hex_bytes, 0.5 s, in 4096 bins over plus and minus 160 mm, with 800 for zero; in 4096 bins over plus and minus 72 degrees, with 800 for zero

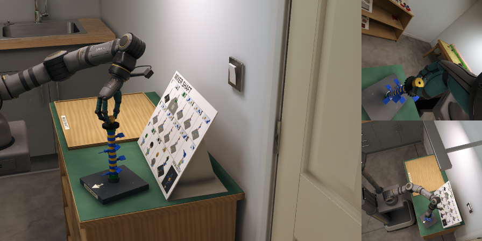R -203 529 1313, -1 100 0, -65 -1 -76, 18, tips 13 24 104, 20 55 105, 5 55 105. Base. Camera 760, 0 38 93, 100 0 0

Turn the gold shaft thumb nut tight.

7FC7FF80280A805421B747F675B82481187A81B80085C81A800800800
